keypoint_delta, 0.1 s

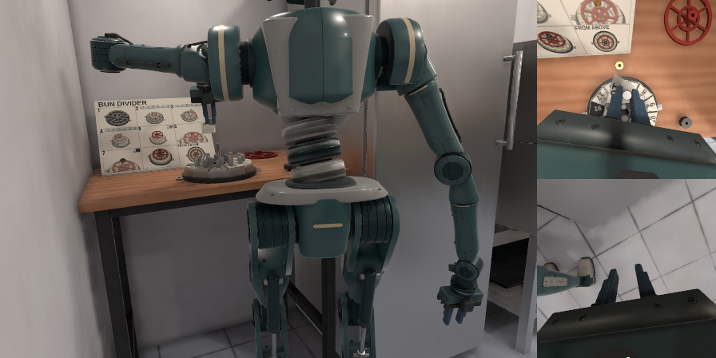R 538 689 982, -3 97 24, 99 0 10, 30. L -208 68 1287, -2 93 36, 100 -1 8, 14. Base. Camera 1131, -1 22 98, 100 4 0

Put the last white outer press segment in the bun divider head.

R500500500 L480505482493500496513500500 B500500500
